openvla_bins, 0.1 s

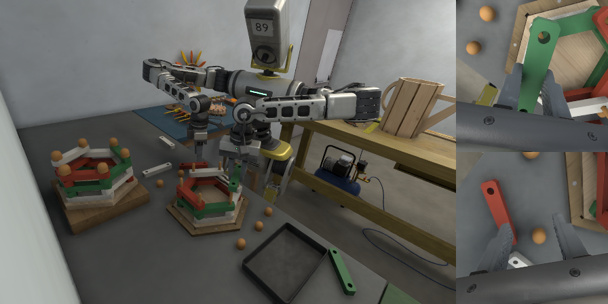R -120 10 908, -9 87 48, 24 49 -84, 50. L 26 74 692, -9 87 48, -97 -18 15, 24. Base. Camera 553, 9 -87 -48

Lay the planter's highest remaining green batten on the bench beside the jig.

136 128 110 128 128 128 115 126 134 117 128 117 122 0 128 128 128
